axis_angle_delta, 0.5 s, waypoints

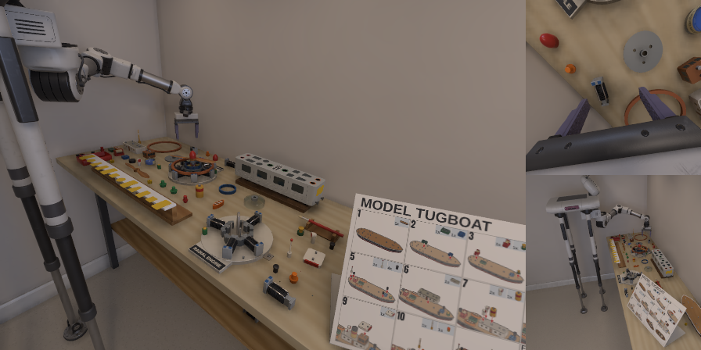R 787 130 101, -1 -1 -100, -91 42 0, 88. Base. Camera -35 -945 501, 75 52 -41, 60 -80 8

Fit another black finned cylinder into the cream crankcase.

position: 0.6 0.8 -3.4; rotation: 0.21 -0.30 0.93 0.9
base: 0.0 0.0 0.0
